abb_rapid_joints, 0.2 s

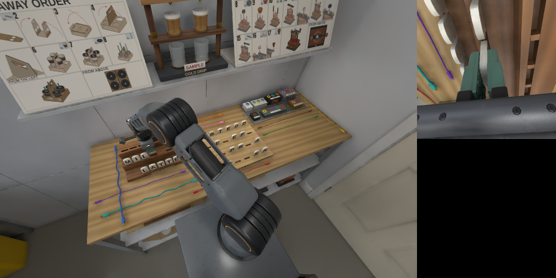R joints -24 53 79 0 48 -67, 561 222 122, 0 0 -100, 100 2 0, 7. Torso joints 543. Base. Camera 10 138 804, 57 -24 -79, -38 -92 0
MoveAbsJ [-24.0,53.1,78.6,-0.1,48.2,-66.9], vmax, fine, tool0;
g_MoveTo 7.3;
Set_torso [543.2];
Set_base [0.0,0.0,0.0];

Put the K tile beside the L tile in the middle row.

MoveAbsJ [-24.0,55.2,78.2,-0.1,46.4,-66.8], vmax, fine, tool0;
g_MoveTo 0.3;
